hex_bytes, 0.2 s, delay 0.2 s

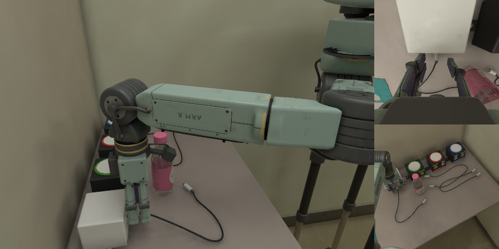R -109 401 425, 0 100 0, -17 0 99, 50. Base. Camera 464, 0 43 90, 100 1 0

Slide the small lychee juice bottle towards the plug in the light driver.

79A886615800800800950800800800
